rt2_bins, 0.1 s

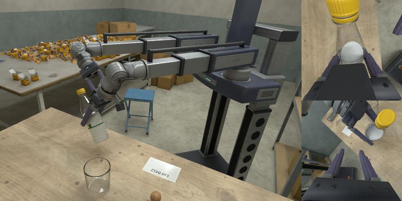R 728 183 185, -38 73 -58, 83 0 -55, 45. L 793 275 113, 41 -25 -88, -70 -71 -13, 60. Camera 802 1005 568, -30 -84 -45, -95 30 6

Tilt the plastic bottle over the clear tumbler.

0 132 133 128 121 139 122 112 116 136 124 134 137 124 88
